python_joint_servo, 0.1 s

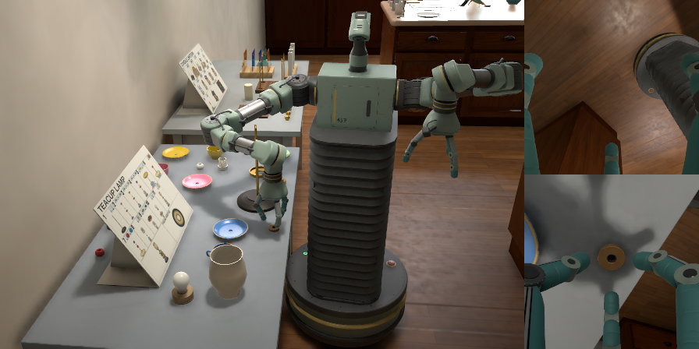R joints 74 47 -82 111 -137 110 119, 454 -225 787, 0 0 -100, 0 100 0, 51, tips 0 -34 147, 29 17 147, -29 17 147. L joints 122 42 -102 89 -110 124 -86, 503 259 1071, 0 0 -100, 0 -100 0, 142, tips 0 82 147, 71 -41 147, -71 -41 147. Torso joints 278. Base. Camera 1844 98 1704, -86 -22 -47, -24 97 -3
right.servo_j([1.289, 0.816, -1.435, 1.946, -2.394, 1.915, 2.071])
right.gripper.move(0.051)
right.move_thumb(0.000, -0.034, 0.147)
right.move_index(0.029, 0.017, 0.147)
right.move_middle(-0.029, 0.017, 0.147)
left.servo_j([2.126, 0.728, -1.787, 1.555, -1.916, 2.157, -1.506])
left.gripper.move(0.142)
left.move_thumb(0.000, 0.082, 0.147)
left.move_index(0.071, -0.041, 0.147)
left.move_middle(-0.071, -0.041, 0.147)
torso.move(0.278)
base.move(0.000, 0.000, 0.000)

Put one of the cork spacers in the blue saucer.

right.servo_j([1.281, 0.817, -1.436, 1.947, -2.398, 1.910, 2.075])
right.move_thumb(0.000, -0.034, 0.146)
right.move_index(0.030, 0.016, 0.147)
right.move_middle(-0.030, 0.016, 0.147)
